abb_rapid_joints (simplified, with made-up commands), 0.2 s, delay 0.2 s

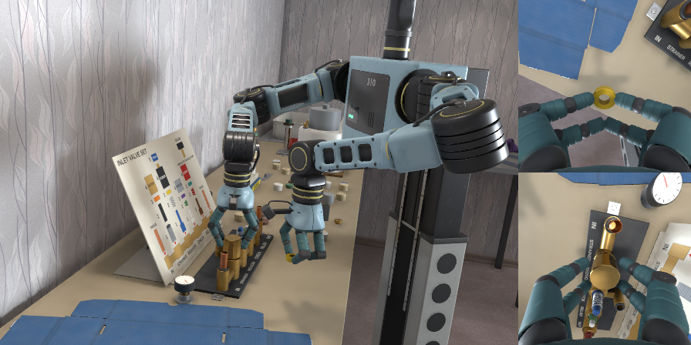R joints 72 6 -93 80 -107 82 -88, 436 46 902, 1 0 -100, 96 -29 1, 39, tips 19 -28 131, 19 27 131, -19 27 131, -19 -28 131. L joints 85 69 -109 132 -108 73 -22, 338 227 921, 1 0 -100, 2 -100 0, 21, tips 19 18 109, 19 -19 109, -19 -7 109, -19 7 109. Torso joints 769. Base. Camera 696 1096 1348, -27 -93 -25, -96 27 7
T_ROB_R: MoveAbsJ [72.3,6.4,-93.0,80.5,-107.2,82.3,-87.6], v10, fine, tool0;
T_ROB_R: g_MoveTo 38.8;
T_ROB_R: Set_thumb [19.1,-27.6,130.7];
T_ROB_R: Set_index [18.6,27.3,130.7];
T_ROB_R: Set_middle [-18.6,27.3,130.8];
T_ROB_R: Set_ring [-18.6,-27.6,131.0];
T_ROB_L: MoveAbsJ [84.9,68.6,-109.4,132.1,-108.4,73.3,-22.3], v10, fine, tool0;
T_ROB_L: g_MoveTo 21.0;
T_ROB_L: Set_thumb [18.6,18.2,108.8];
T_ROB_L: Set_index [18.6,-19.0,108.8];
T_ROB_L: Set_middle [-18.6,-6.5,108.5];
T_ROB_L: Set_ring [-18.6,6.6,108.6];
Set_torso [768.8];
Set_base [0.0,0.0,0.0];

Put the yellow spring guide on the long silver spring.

T_ROB_R: MoveAbsJ [75.0,6.3,-96.4,80.7,-104.1,79.8,-132.7], v80, fine, tool0;
T_ROB_R: g_MoveTo 38.7;
T_ROB_R: Set_thumb [18.9,-27.6,130.7];
T_ROB_R: Set_index [18.6,27.1,130.6];
T_ROB_R: Set_middle [-18.6,27.5,130.6];
T_ROB_R: Set_ring [-18.6,-27.9,130.9];
T_ROB_L: g_MoveTo 6.4;
T_ROB_L: Set_thumb [18.6,16.7,108.1];
T_ROB_L: Set_index [18.6,-15.6,107.1];
T_ROB_L: Set_middle [-18.6,-4.8,107.3];
T_ROB_L: Set_ring [-18.6,4.8,107.3];
